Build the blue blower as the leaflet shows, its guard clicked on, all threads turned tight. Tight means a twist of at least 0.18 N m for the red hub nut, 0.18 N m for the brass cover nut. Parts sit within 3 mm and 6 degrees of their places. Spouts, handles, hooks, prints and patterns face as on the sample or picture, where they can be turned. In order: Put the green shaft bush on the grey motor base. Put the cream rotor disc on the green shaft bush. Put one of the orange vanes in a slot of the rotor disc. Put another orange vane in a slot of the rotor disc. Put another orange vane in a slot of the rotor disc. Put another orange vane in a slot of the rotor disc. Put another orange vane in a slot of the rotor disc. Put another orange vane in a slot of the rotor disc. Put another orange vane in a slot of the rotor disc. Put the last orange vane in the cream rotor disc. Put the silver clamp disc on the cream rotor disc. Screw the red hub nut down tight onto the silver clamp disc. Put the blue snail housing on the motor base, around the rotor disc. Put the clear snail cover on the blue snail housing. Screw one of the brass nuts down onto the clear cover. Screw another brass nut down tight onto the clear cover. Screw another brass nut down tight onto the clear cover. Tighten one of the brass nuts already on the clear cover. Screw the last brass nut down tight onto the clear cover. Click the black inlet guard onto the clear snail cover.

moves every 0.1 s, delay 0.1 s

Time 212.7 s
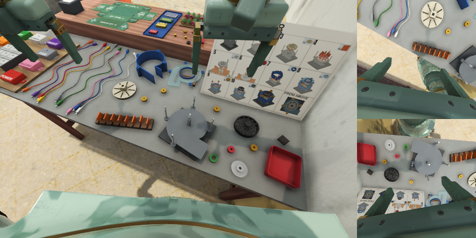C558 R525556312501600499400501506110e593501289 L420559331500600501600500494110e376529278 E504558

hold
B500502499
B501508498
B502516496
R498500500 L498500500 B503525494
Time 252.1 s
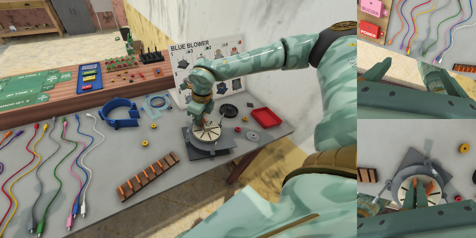C547 R521612343502600498554500584004e586532331 L378563264500600501585500553110e373532196 E469547

hold
hold
hold
R500500499500500500512
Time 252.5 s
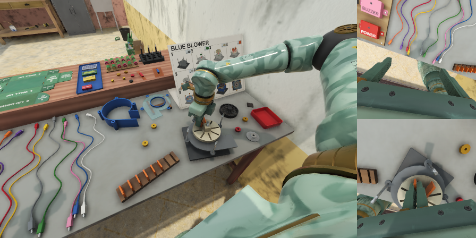C547 R521612343500600499554501584004e588533330 L378563264500600501585500553110e373532196 E469547

hold
hold
hold
R501493500
R501480500
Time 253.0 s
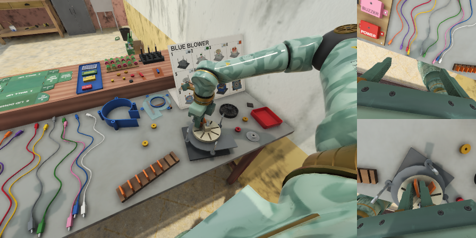C547 R521612343500600499554501584016e588533330 L378563264500600501585500553110e373532196 E469547

R496469495500501500500
R487465487500503499500
R475471476500506499500
R462483464500509500500
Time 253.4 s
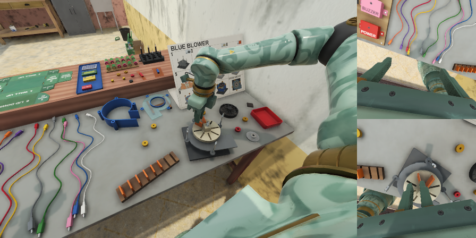C547 R518601341500600499556500583016e588529330 L378563264500600501585500553110e373532196 E469547

R455498457500511500500e455493516
R454511456499511500500e448500516
R456523457499511500500e443509514
R460534461500510501500
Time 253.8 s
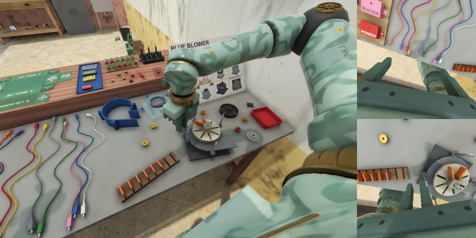C547 R501598323501600500568499573016e570525336 L378562264500600501585500553110e373532196 E469547

R466539467500508501500
R474541474499506501500
R483533483499504501500
R490523490500503501500
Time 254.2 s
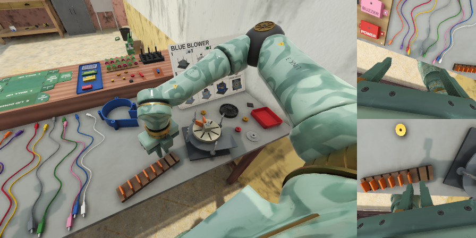C547 R486614309501600500577499564016e548535339 L378563264500600501585500553110e373532196 E469547

R496512495
hold
hold
R500500500
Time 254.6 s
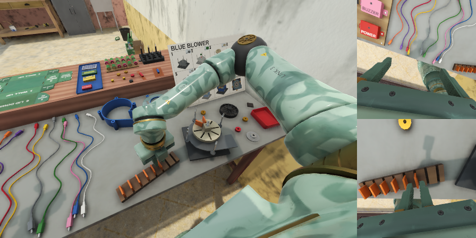C547 R484621306501600500578500562016e543540338 L378563264500600501585500553110e373532196 E469547

hold
R500503500
R500508500
R500513500
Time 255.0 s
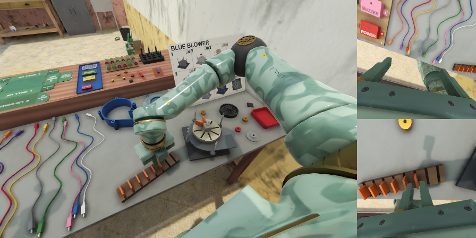C547 R483622306500600499578500562016e543540338 L378563264500600501585500553110e373532196 E469547

R501515500
R501513500
R500508500
R500504500
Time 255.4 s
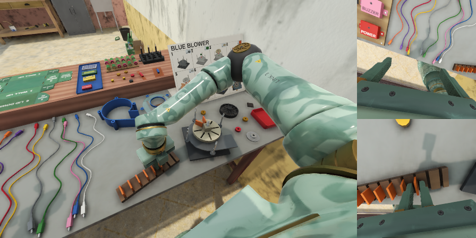C547 R484628306501600499578500562016e542544338 L378563264500600501585500553110e373532196 E469547

hold
hold
R500500500500500500484
hold
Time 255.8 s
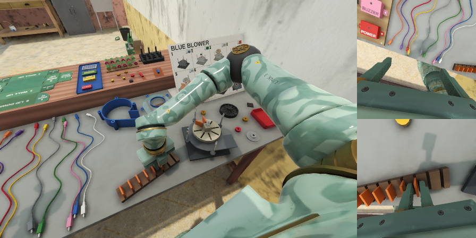C547 R483628306501600499578500562016e542545338 L378563264500600501585500553110e373532196 E469547

hold
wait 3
R501488499
R503475500500501500500
R515466505499508501500
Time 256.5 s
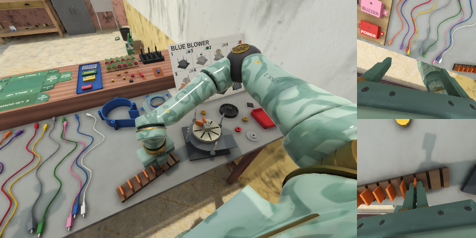C547 R484626306500600499578500562004e543544338 L378563264500600501585500553110e373532196 E469547

R529463510499516501500
R541461516498523500500
R548462522497527500500e567481491
R551464527497531500500e570485483
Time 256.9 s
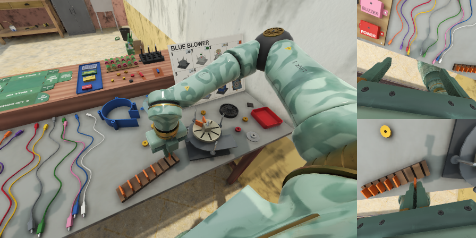C547 R494611311499600498590502544004e560536339 L378563264500600501585500553110e373532196 E469547

R551467531497533499500
R549472536497533499500
R548476541496535499500
R545485546496535498500
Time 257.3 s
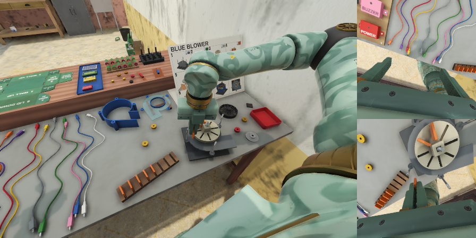C547 R515597325496600495600504497004e589533330 L378564264500600501585500553110e373533196 E469547

R541497548496534498500
R530514538497525498500
R518527525499516499500
R509526513500508499500
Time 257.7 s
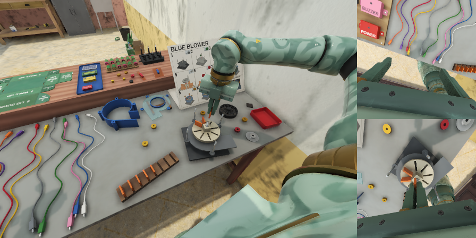C547 R532596344495599490588500452004e602536322 L378564264500600501585500553110e372533196 E469547

R503517504
R501509500
hold
R500500500
